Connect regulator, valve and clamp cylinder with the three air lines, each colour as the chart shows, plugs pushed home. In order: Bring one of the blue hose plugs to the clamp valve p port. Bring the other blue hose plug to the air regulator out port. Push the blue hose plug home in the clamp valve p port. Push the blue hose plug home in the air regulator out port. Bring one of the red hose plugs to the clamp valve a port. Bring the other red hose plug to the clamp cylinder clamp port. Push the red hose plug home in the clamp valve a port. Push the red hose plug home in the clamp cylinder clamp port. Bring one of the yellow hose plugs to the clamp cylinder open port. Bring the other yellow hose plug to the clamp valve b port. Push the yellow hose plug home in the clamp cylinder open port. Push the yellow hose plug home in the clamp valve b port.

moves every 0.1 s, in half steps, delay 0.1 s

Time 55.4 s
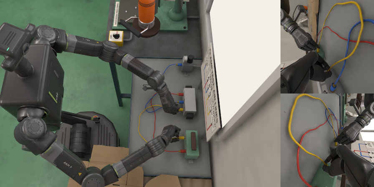C564 R546820341569572494501508600000t515535625i516555627m506543574r490540566l479539559e447777284 L548820381569572500509491599000t515463625i516443626m506457574r490460566l478461559e456777449

R513494499t502522491i504479489 L512494502t501481492i503518492m500500497r500500497l501499497
R516492498i504478490m500500497r500500497l501501497 L518494501t502479491i504521491m500500497r500500497
R523492497m500500497r500500497 L520494503t501478491i504521491m500500497r500500497l500500498
R526494496m500500497l501501498 L526496505m500500497r500500497l500500498
R531496496m500500497r500500497l500500498 L530496505m500500497r500500497l500500498
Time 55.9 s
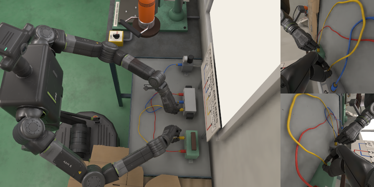C564 R547819341569573494500508600000t518536624i517554626m506543570r490540561l479540555e449776285 L549819381569573500509491599000t518462624i516444625m506456570r490460562l479460556e457776447

R533496495 L533496506
R532496494m500500497r500501497l500500498 L533498506m500500497r500499497l500499498
L529498508499498496500
R513498495m500500497r500501498l500501498 L513498506
R501498497 L502498506m500500497r499499498l500499498
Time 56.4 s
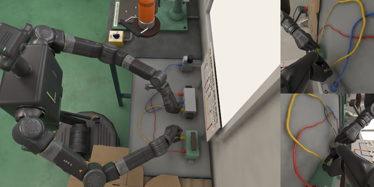C564 R548819341568573494500508600000t519537624i518555626m506543565r490541558l479540552e450776288 L550819381569573499510491599000t519462624i516445625m506456566r490459558l479459553e458775444

R495500498e491496482 L493500505
R489500500m500501499r499501499l500501499 L488500503
R489498500 Lm500499499r500498499
L492498501
hold
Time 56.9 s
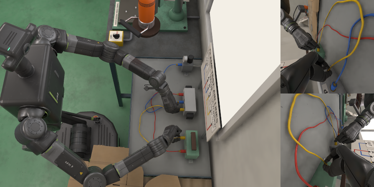C564 R547820341569572494501508600000t516537623i517555626m506544563r490542556l478542551e448775284 L549820381570572500509492599000t517462624i516444625m506455563r490457556l478458551e456777448

hold
R496498501i503478490r500501500 Lt501479492
R496494501t501511496i502487494m500500502r500500501l500499501 L494494502t500488495i502512495m500500502r500501502l500501501
R486480502t500496500i499504499m500500504r500499506l501498505 L486480502t499504499i500496499m500503504r500501504l500501503
R473462502t499485501i498516500m500499510l501497506 L473462502t498516500i499485500m500501509r500504507l501503506
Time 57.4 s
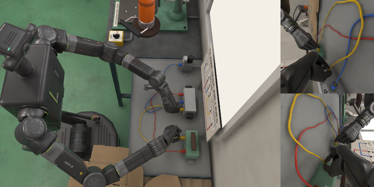C564 R547819341569572494501508600000t516537623i517556626m506544564r490542557l478541551e448775284 L549819381570572500509491599000t516462624i516443625m506455564r490457557l478459552e456777448

R454446499t499482501i497518500l501498506 L453448506t499518500i499483500r500502507l501502507
R440442496t499487501i498514500r501498504 L440444511t499513501m500499505r500501505
R427446490t500495500i499505500m500500502 L428446518t500505500i500496500r500500502e480500564
R418452488r500500502l500500502 L421448523m500500502r500500502
R419452487i500499500r500501501 L422452525r500500501
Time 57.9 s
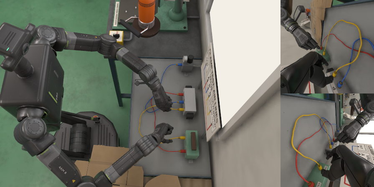C564 R533807340569572493501508600022t515521624i515573626m506543574r491539565l479539558e442772274 L535807383570572500509491599022t515479624i515427625m507456573r490460565l479461559e453777460

R429452490r500501501 L430452519
R446458494r500500501 L448458515
R462470498 L463470510
R482484499 L481484506
R494492500
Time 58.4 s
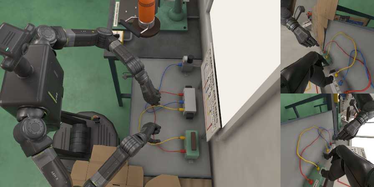C564 R519797338569572494501508600022t515521624i515573625m506543574r490540566l478539560e433767263 L521797387570572500509491599022t515479624i515427625m507456574r490460566l479461559e448777471

hold
hold
hold
hold
hold
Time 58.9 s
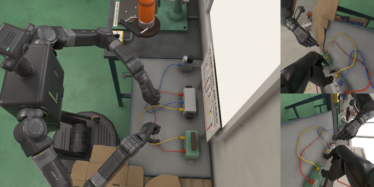C564 R519797338569572494501508600022t515521624i515573625m506543574r490540566l478539560e433767263 L521797387570572500509491599022t515479624i515427625m507456574r490460566l479461559e448777471

hold
hold
hold
hold
hold
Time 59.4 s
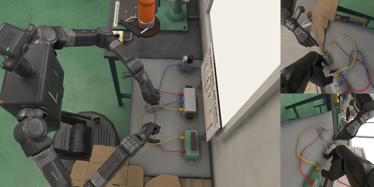C564 R519797337569572494501508600022t515521624i515573625m506543574r490540566l478539560e433767263 L521797387570572500509491599022t515479624i515427625m507456574r490460566l479461559e448777471

done
